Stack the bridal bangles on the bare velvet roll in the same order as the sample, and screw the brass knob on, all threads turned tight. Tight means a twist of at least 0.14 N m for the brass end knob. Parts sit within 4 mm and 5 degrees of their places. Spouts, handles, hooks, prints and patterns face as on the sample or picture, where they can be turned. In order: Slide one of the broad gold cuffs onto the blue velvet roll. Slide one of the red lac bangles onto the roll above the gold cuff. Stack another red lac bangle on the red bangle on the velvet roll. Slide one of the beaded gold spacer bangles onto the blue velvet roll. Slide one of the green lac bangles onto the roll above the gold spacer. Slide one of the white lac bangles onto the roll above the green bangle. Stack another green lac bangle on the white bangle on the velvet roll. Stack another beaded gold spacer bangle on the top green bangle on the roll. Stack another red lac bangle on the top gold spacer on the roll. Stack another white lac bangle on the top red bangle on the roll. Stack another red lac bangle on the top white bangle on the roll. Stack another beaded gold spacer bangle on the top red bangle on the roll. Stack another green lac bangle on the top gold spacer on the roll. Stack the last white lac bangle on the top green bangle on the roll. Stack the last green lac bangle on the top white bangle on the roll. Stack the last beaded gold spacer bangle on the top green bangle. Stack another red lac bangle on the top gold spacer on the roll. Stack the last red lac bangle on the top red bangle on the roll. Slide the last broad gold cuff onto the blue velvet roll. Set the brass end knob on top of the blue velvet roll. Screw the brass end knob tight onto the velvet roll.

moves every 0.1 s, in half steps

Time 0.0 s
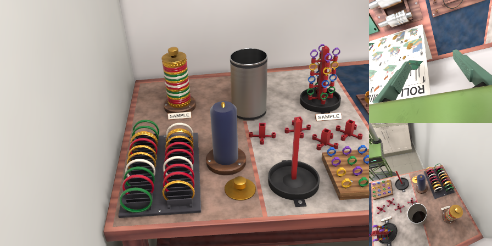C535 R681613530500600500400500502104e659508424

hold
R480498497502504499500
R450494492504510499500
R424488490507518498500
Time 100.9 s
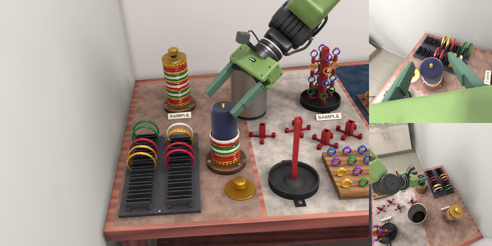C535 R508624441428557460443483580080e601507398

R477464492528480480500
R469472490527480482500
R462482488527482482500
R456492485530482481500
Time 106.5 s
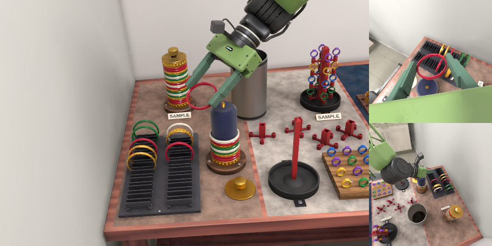C535 R498617438429558461441482579069e596505392

R536504513471518518500
R534508511472518520500
R534510511472518520500
R530512512473518518500
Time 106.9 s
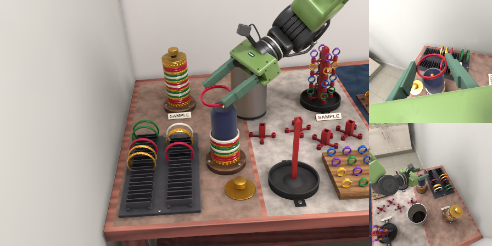C535 R506618440416539461455493589069e601508399

R524512510475516517500
R515510506480512514500
hold
hold
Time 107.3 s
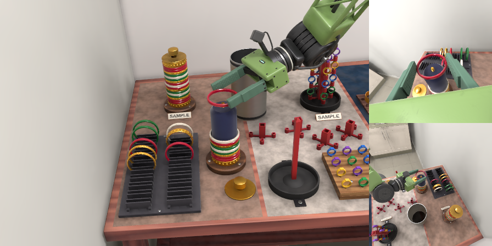C535 R509620442411528464462500593069e603511404

hold
hold
R500518500
R502536499
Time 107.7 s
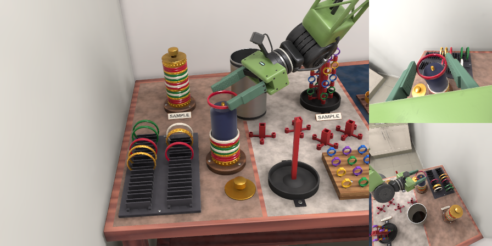C535 R508621441411528464462500593069e603512405

R500554500
R500560500
R500570500
R500570500
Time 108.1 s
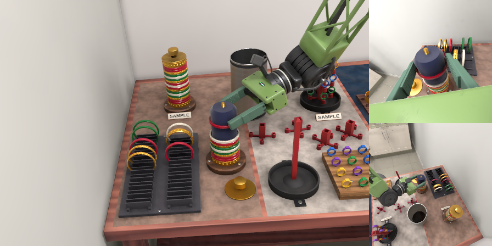C535 R509636441411528464462500593069e599520411

R500554500
R500536500
R502518499
R500506500
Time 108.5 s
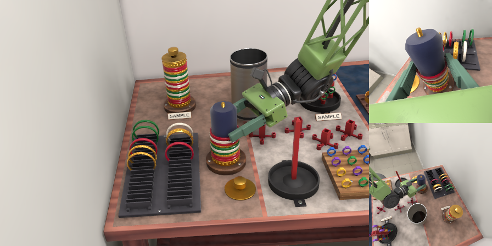C535 R509643441411527464462500593069e597526414

hold
hold
R500500500500502500511
hold
hold
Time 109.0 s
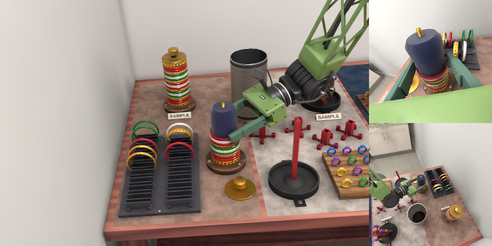C535 R509643441411527464463500593080e597526414

hold
R500488500
R500466500
R500448498505496495500
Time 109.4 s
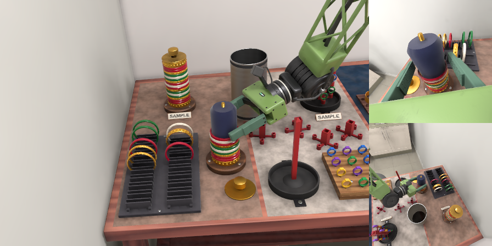C535 R509640441411528464463500593080e598524413

R500446498515490489500
R499446498522484485500
R498444500525482481500
R492444498528482480500
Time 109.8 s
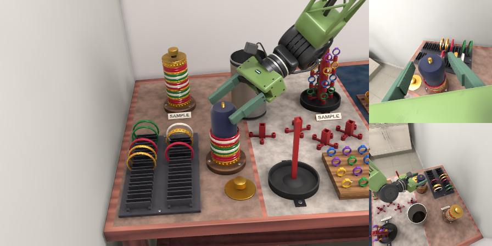C535 R508629441417540461454493589080e601512404

R481448495530482481500
R465458491528480480500
R455470491527480482500
R447480491527482482500
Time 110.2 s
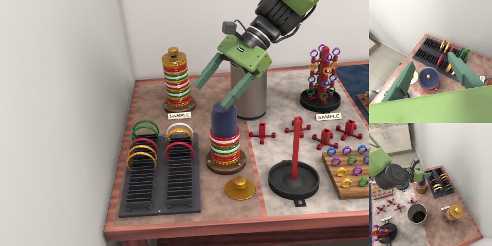C535 R502618440432562460438481576080e598505394

R443488490530482481500
R441496490530482481500
R440502491528482480500
R442508492528482480500
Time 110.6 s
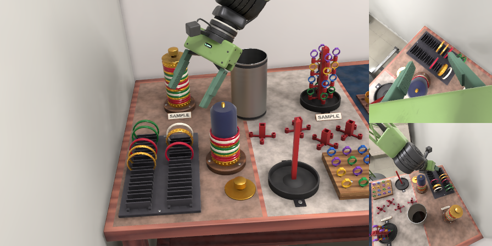C535 R489617438448579467425477562080e588506386

R442512492529482482500
R444516492529480482500
R445520490528480480500
R447528491528482480500
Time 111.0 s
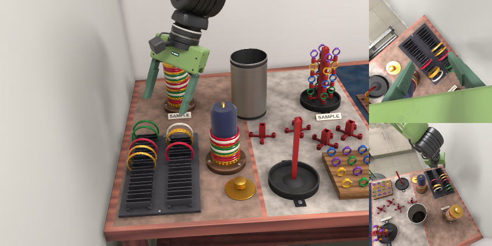C535 R477620436464591478414477545080e576511381

R449530491529482482500
R452536494529482482500
R456542495530482481500
R462546495530482481500
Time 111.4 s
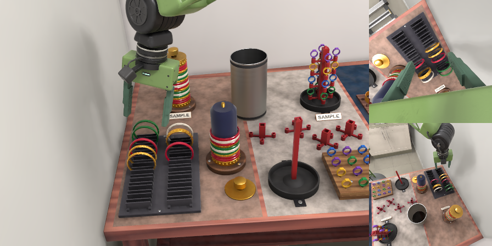C535 R466628434480598495406482527080e564518375

R468552496530482481500
R476556498527482482500
R482560498527480482500
R489558501527482482500
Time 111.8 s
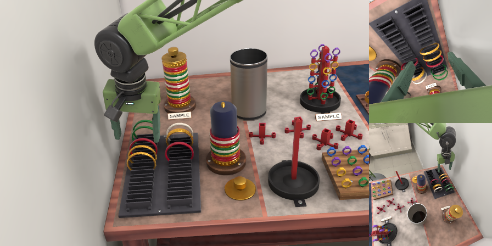C535 R461638434492599511401490513080e553526370

R496558501527484482500
R500558502520488486500
R500560498
R502558500
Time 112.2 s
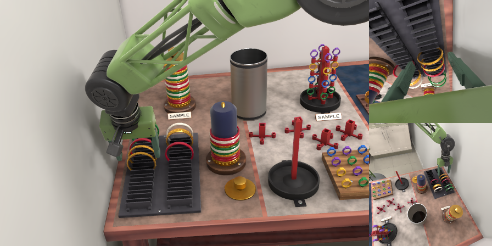C535 R459653434501596527400500501080e546533368

R502548500
R500532500
R500514500
hold
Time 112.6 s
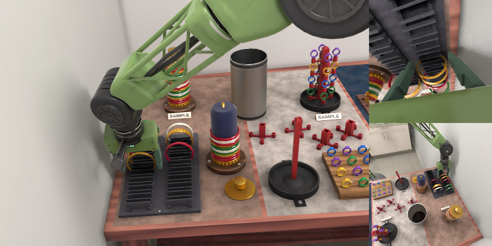C535 R460661434501596527400500501080e544536369

hold
hold
R500500500500500500486
hold
hold
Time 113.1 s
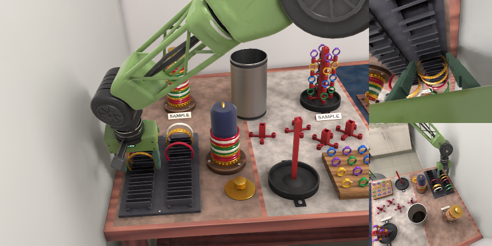C535 R460660434501596527400500501069e544536369

hold
R500492500
R500480500500500500496
R500464500
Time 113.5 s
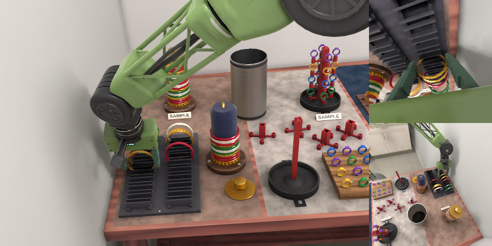C535 R460659434501596527400500501069e544535368

R500450500
R500444500495504503500
R498444500485510509500
R498446500478514515500
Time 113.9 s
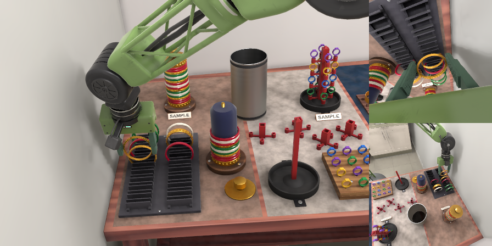C535 R459647434499597523400497505069e548530368

R500446498473516518500
R503448497472518520500
R506448499472520520500
R514448501470520519500
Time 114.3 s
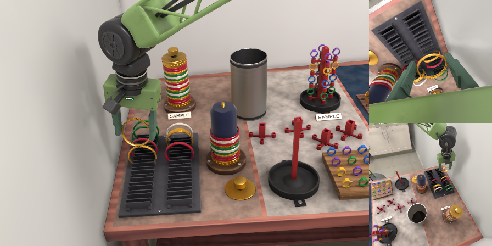C535 R460637433488599506402487518069e556524373

R520452503470518519500
R526454502470518519500
R534458504470518519500
R538466505470518519500
